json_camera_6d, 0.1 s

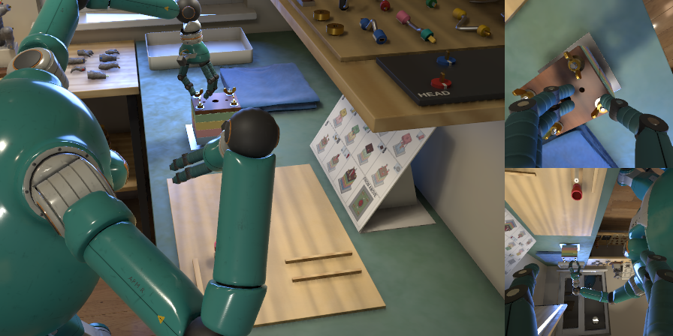R -57 -6 1061, -24 17 95, -95 18 -27, 126, tips 0 -75 146, 12 74 147, -12 74 147. L -150 -218 1765, 10 87 48, -90 -13 42, 32, tips 0 23 145, 12 -26 147, -12 -26 147. Base. Camera 877, 0 -86 -52
{"right": {"position": [-0.057, -0.006, 1.061], "rotation": [0.216, 0.969, -0.120, -0.946, 0.177, -0.272], "gripper": 0.126, "thumb": [0.000, -0.075, 0.146], "index": [0.012, 0.074, 0.147], "middle": [-0.012, 0.074, 0.147]}, "left": {"position": [-0.150, -0.218, 1.765], "rotation": [-0.426, 0.471, -0.773, -0.900, -0.127, 0.418], "gripper": 0.032, "thumb": [0.000, 0.023, 0.145], "index": [0.012, -0.026, 0.147], "middle": [-0.012, -0.026, 0.147]}, "base": [0.000, 0.000, 0.000]}

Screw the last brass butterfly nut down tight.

{"right": {"position": [-0.057, -0.006, 1.062], "rotation": [0.215, 0.969, -0.121, -0.946, 0.176, -0.273], "gripper": 0.126, "thumb": [0.000, -0.075, 0.146], "index": [0.012, 0.074, 0.147], "middle": [-0.012, 0.074, 0.147]}, "left": {"position": [-0.150, -0.230, 1.788], "rotation": [-0.422, 0.468, -0.777, -0.902, -0.127, 0.414], "gripper": 0.036, "thumb": [0.000, 0.027, 0.146], "index": [0.012, -0.026, 0.147], "middle": [-0.012, -0.026, 0.147]}, "base": [0.000, 0.000, 0.000]}
